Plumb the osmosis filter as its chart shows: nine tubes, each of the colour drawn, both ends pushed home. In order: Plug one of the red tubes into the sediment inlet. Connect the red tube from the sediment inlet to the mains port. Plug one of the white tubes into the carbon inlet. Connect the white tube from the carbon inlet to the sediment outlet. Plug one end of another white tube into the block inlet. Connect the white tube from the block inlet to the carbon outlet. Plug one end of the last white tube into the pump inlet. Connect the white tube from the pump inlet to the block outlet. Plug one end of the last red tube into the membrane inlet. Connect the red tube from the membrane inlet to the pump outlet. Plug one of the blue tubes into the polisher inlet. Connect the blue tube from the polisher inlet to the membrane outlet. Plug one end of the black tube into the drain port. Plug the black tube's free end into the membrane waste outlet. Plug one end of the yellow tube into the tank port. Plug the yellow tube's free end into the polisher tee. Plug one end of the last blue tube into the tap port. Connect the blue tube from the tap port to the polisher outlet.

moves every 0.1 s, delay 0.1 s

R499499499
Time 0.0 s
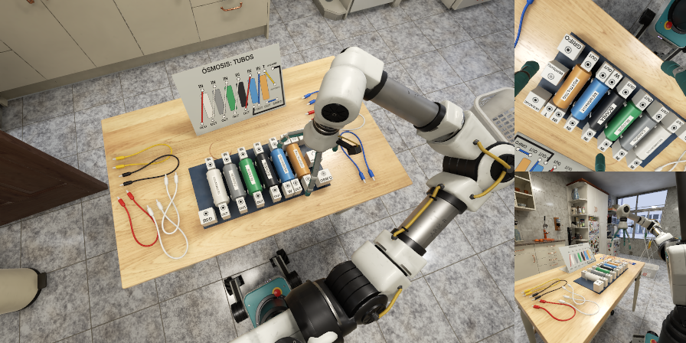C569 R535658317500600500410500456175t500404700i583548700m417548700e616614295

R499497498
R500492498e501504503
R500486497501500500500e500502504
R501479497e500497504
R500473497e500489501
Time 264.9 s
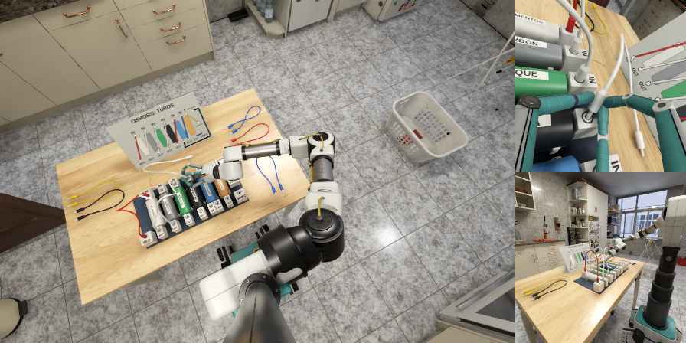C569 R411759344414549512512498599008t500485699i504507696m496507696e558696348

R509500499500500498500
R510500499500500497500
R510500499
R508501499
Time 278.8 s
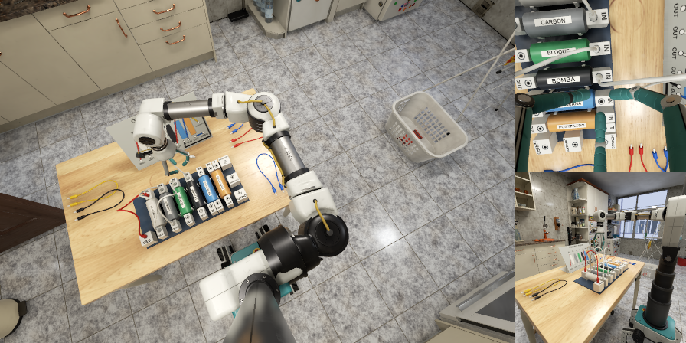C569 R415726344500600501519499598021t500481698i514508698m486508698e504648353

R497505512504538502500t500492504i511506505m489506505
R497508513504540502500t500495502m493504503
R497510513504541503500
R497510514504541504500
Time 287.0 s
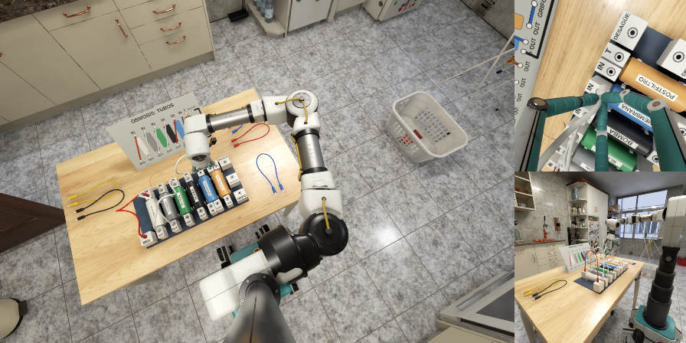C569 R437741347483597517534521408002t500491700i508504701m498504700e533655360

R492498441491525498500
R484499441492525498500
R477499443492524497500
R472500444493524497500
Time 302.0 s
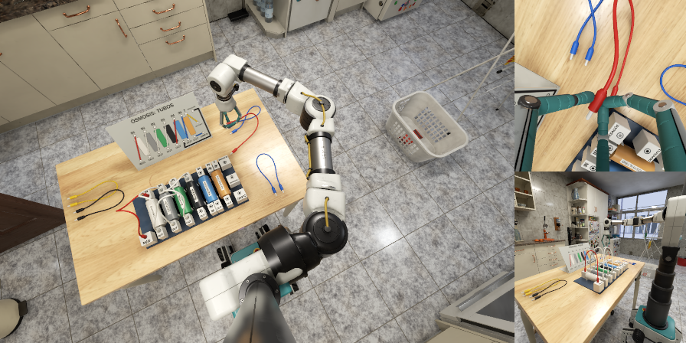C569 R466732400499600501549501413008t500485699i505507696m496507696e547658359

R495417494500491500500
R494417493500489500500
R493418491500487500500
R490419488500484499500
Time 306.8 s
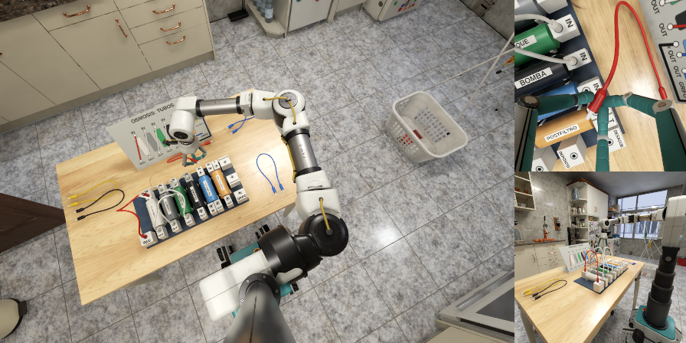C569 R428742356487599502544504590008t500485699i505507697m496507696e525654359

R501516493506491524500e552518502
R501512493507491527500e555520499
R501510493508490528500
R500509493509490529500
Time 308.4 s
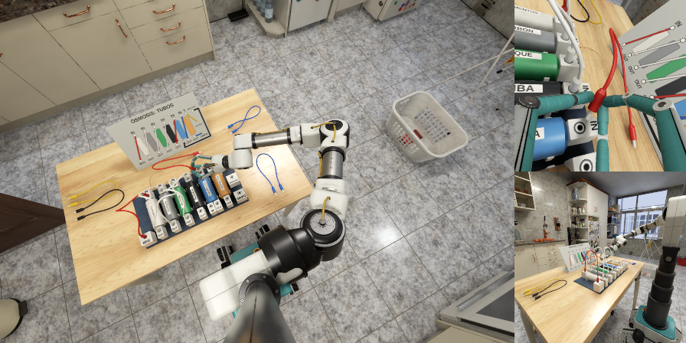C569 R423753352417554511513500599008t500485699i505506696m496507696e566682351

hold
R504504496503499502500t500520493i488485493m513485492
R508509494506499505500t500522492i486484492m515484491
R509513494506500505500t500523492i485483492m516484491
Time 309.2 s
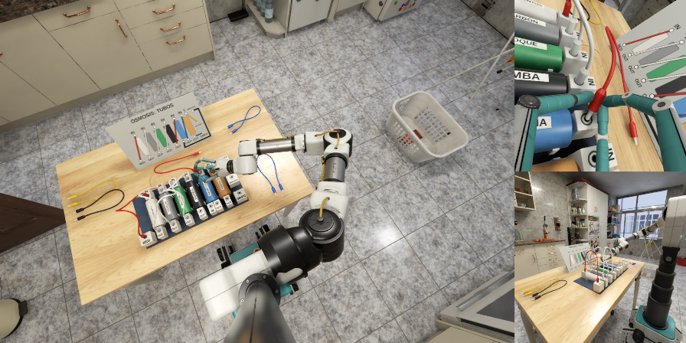C569 R426758351414549514512494599007t500485699i505506696m496506696e571689346

R500503498
R503501499500500499500
R505500499500500498500
R507499500500500496500i484485491m513484492
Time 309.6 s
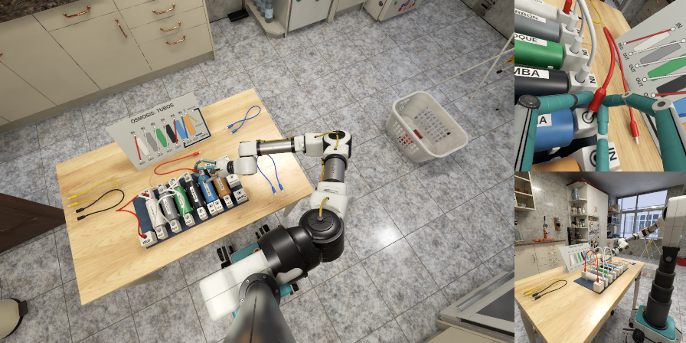C569 R425759351414549514512494599007t500484699i505505697m497506696e571690346

R509499500499501496500
R510499500499501496500
R510500500499500496500
R509501500500500496500
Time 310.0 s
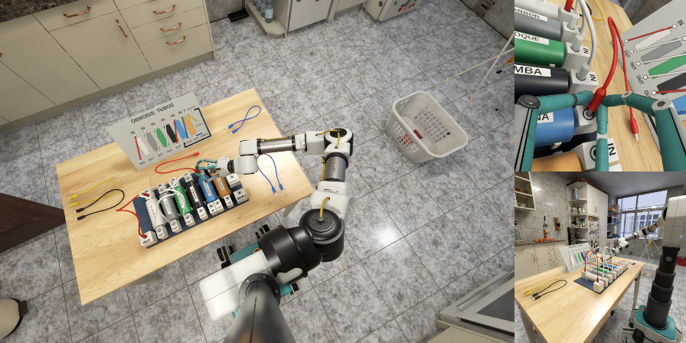C569 R428758351415552513512494599007t500484699i505505696m497505696e572688347

R507501500t500524491i482487491m515488492
hold
hold
hold
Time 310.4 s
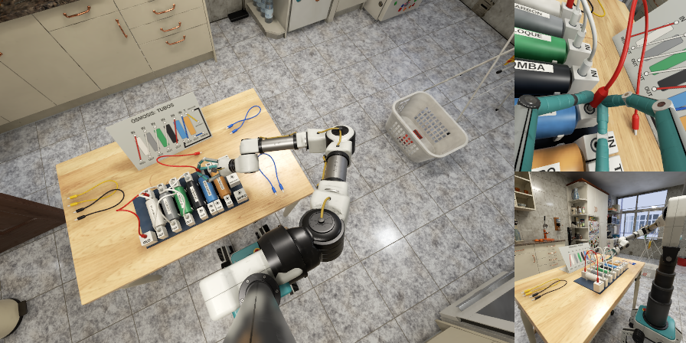C569 R430758352417554513512494599007t500484699i505506696m497506696e573685348

Rt500514495m516491493
R499499498t500515495i481490491m517490492
Rt500494503i504503503m494503504
Rt500497503i502501503m497502504
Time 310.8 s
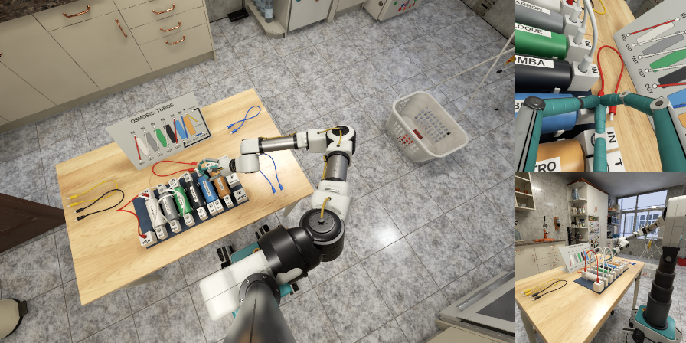C569 R430759352417554513512494599000t500495696i504502696m497502696e572685348

Rt500498503i501501503
Rt500502501i498499501m502499501
Rt500504500i497498500m504498500
R500498498t500496500i504502500m496502500
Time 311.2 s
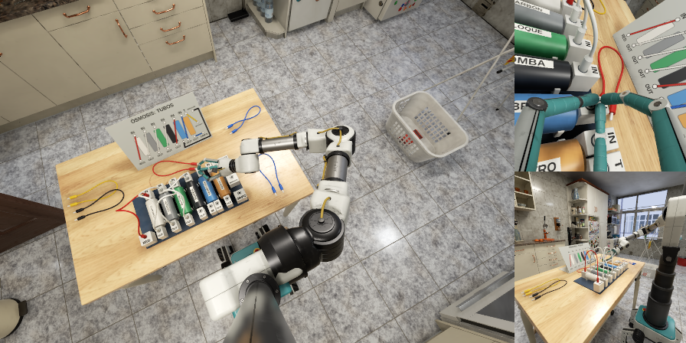C569 R430759351417554513512494599001t500493699i506503700m494503700e572685348

R504492497t500490500i509505500m491505500
R507485497500500499500t500484500i514508500m486508500
R510478498500500498500t500487500i512507500m488507500e510476504
R509476499499500496500
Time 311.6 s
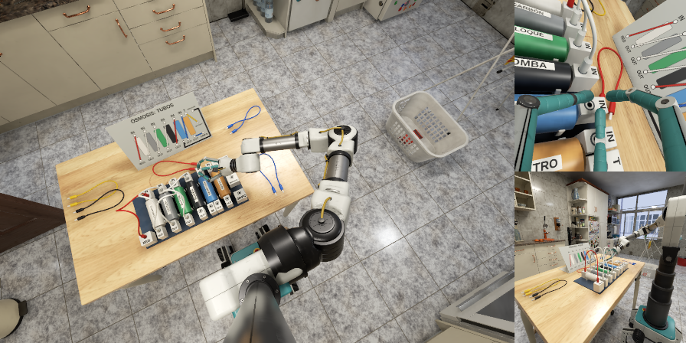C569 R432756351417555513512494599025t500480699i516509700m484509700e574684347

R504479502499500491500
R497486507498500484500
R487496513497499476500
R477504519496499470500
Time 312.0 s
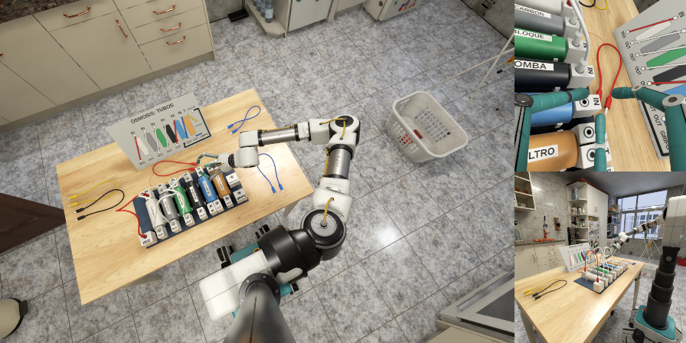C569 R433751353424564513512494599036t500476699i521512699m479512700e572675351

R470512523495499465500
R465516525494500463500
R464518525494500462500
R464517523494500463500
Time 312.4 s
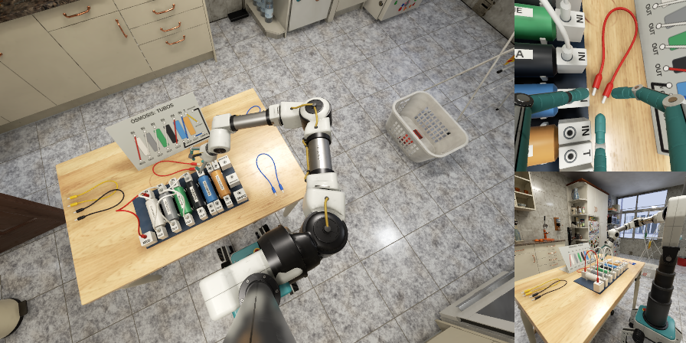C569 R425759362460591506509497600036t500476699i521512699m479512700e537662359

R468515520495499467500
R474512516496500472500
R482509512498500479500
R488505508499500486500
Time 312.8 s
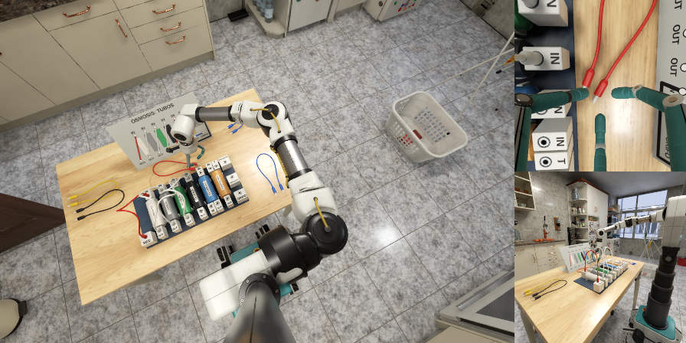C569 R419764367491600500507500600036t500476699i521512699m479512700e513663356

R494502504
R498500501500500497500
hold
hold
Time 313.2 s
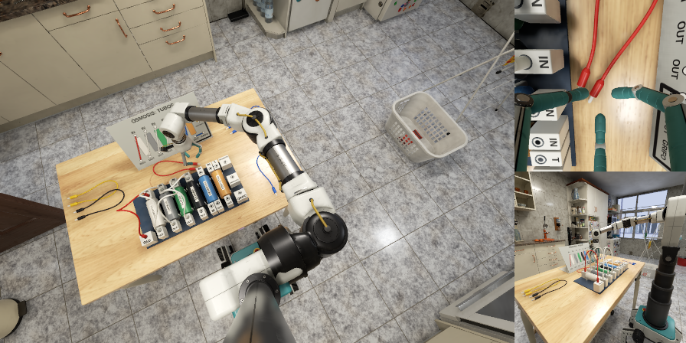C569 R418765369500600499507501600036t500476699i521512699m479512700e501665351

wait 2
R500500499
R500507500
R500515501
R499523501501499500500
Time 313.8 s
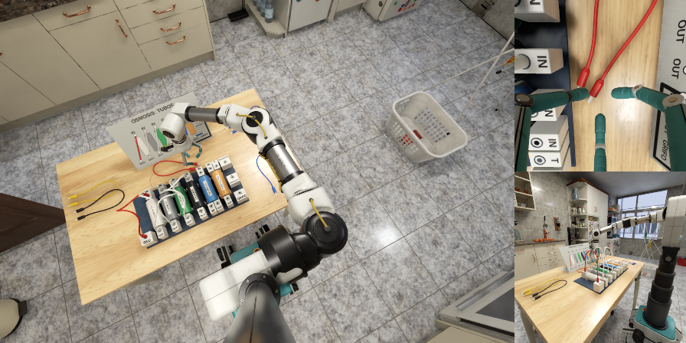C569 R418766369500600500507500600036t500476699i521512699m479512700e501665351

R499526501
R499524501
R499520499
R500514499
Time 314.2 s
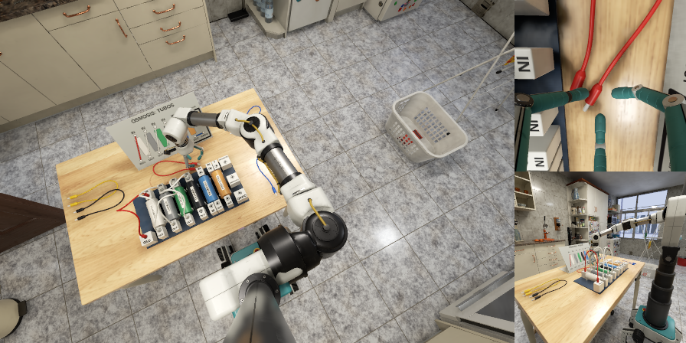C569 R417776370500600500506500600036t500476699i521512699m479512700e498671349

R500509499
hold
R500501499
hold
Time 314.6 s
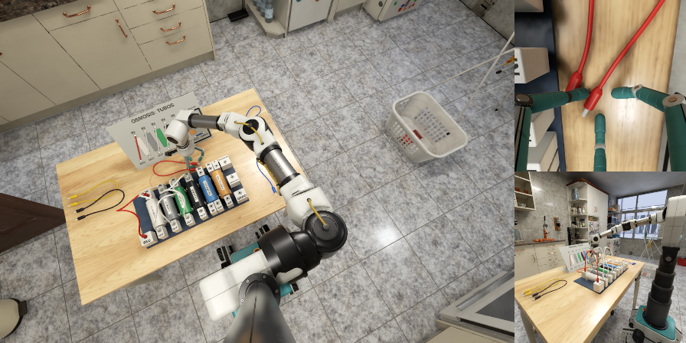C569 R417778370500600500506500600035t500476699i521512699m479512699e498673348

Rt500505500i496498500m504498500
hold
hold
Rt500505500i496498500m504498500
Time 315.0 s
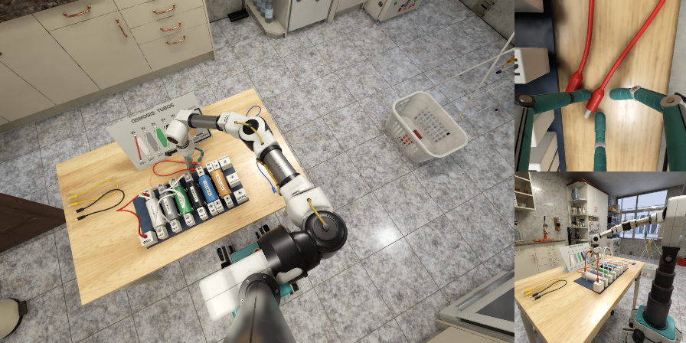C569 R417778370500600500506500600029t500479699i518510699m482511699e498673349

Rt500505500i496498500m504498500
Rt500505500i496498500m504498500
Rt500505500i496498500m504498500
Rt500501500i496498500m500499500
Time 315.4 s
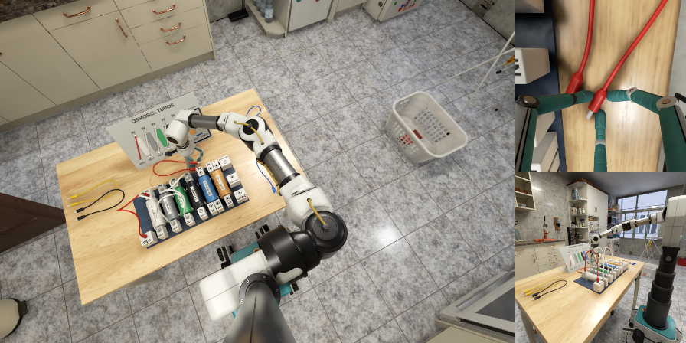C569 R417778370500600500506500600021t500483700i514508699m485509699e498673349

Rt500502499i499499499m501499499
Rt500508497i492494497m508495497
Rt500515495i485490494m516490494
Rt500518494i481488492m519488493
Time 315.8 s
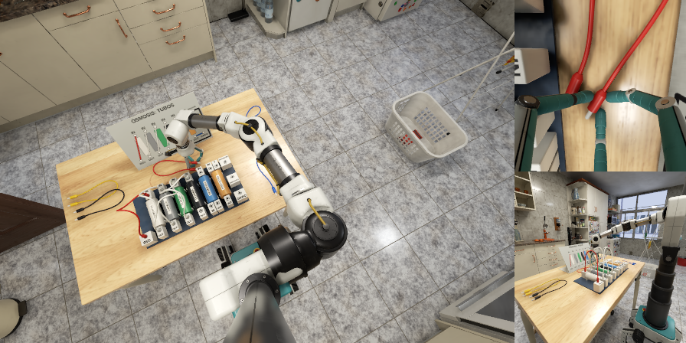C569 R417778370500600500506500600016t500484699i511508699m489508698e498673349

Rt500518494i485488493m512489495
Ri492488495m506489496
Ri493487495
Ri494486495m506488496
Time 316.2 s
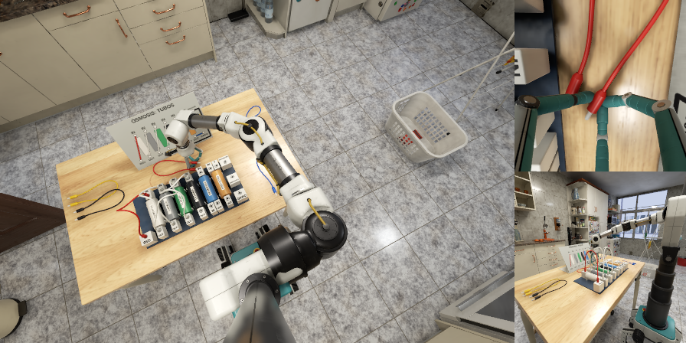C569 R417778370500600500506500600008t500484699i504506697m495507697e498673349

hold
Ri494485495m505487496
hold
R500499499i495485495m504487496
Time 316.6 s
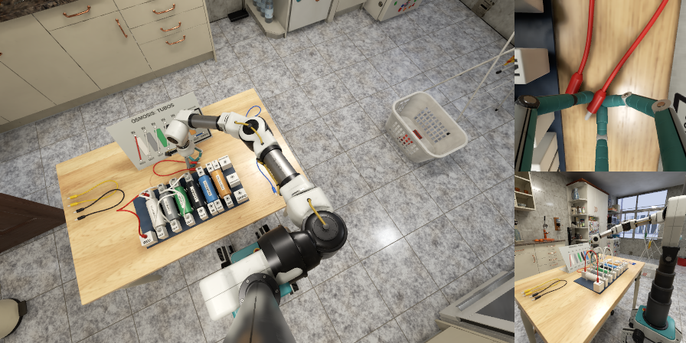C569 R417778370500600500506500600008t500484699i505506697m495506697e498673349

R500492499
R500482499i496485496m503487497
R500471499
R500464499i497485496m502487497
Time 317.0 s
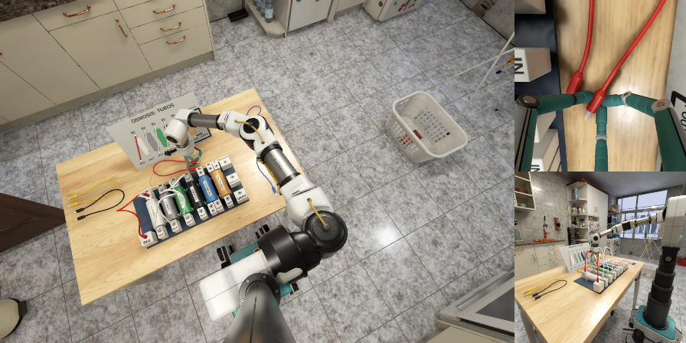C569 R417775370500600500506500600008t500483699i505505697m494505697e498672349

R500456498
R500449498t500519493i498485496m501487497
R500439499500501500500
R500432499500502500500
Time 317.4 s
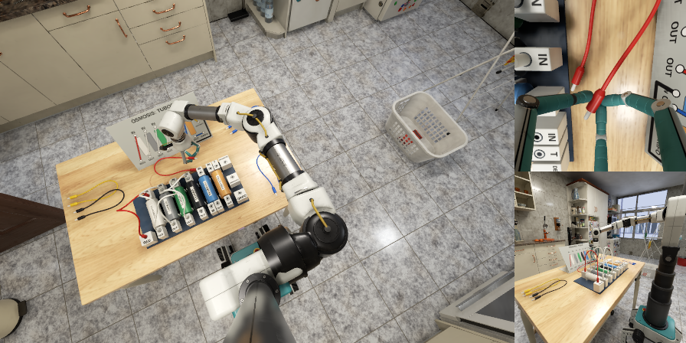C569 R418761370500600501506499600008t500483699i505505697m494505697e501664351

R500426498e506458504
R501422498499503499500
R501419498499504499500
R501419498500504499500
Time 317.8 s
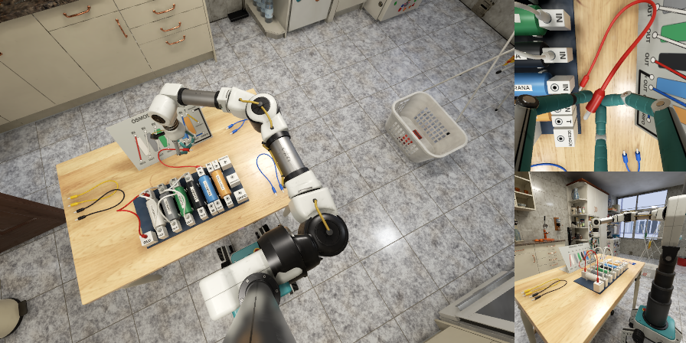C569 R418733370500600500510500600008t500483699i505504697m494504697e504647354

R502418498500505500500
R503418497500507500500t500521493i498486497m500488498
R505419497500510500500
R507422497500513500500
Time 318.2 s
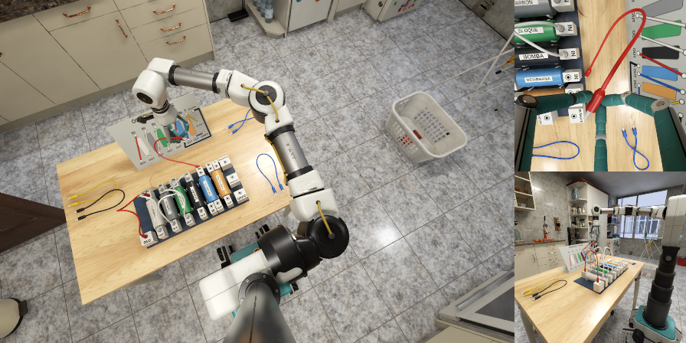C569 R418710370500600500516500599008t500483699i505504697m494504697e506637353

R509429497500516500500
R511436496500520500500
R514447495500524499500
R516456495500527499500
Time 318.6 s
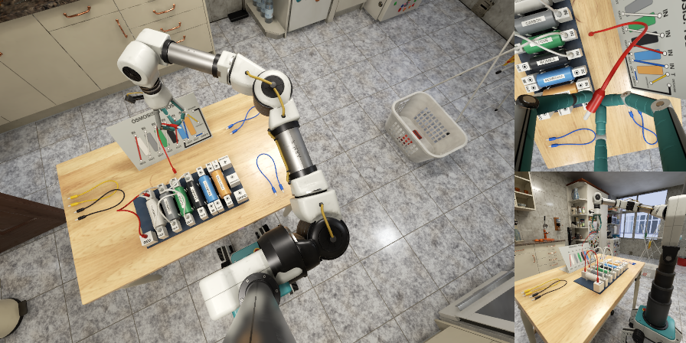C569 R421686370500600500534500594008t500483699i505504697m494505697e508625351

R518468495500530499500e515480496
R519479495500532500500
R519493495500532500500
R517505494500530500500
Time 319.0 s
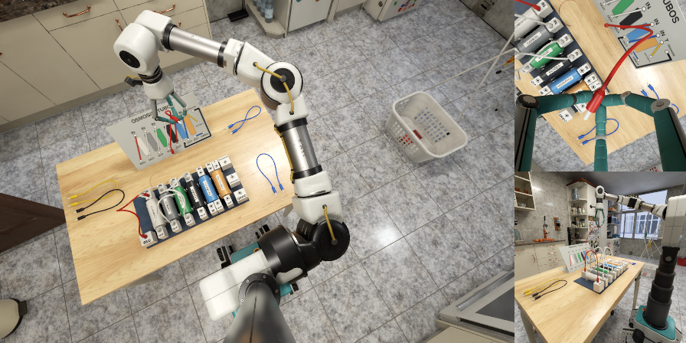C569 R428675368500600500564499576008t500483699i505504697m494504697e513617349

R515518494500527500500
R512527495500523500500
R510536496500519500500
R507542496500514500500
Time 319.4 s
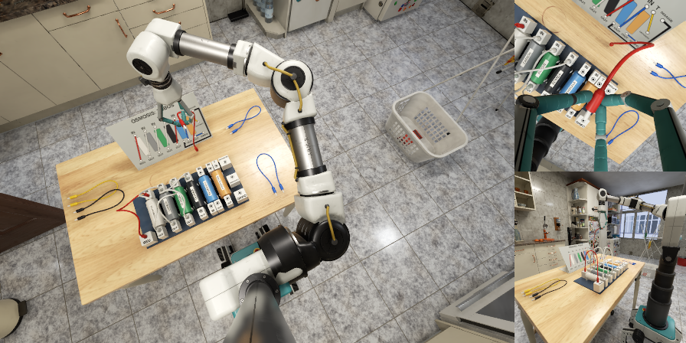C569 R433682367500600500585500553008t500483699i505504697m494504697e519617351

R504548495500510500500t500522492m500488498
R501552495500506500500
R500556494
R499558494e501525507
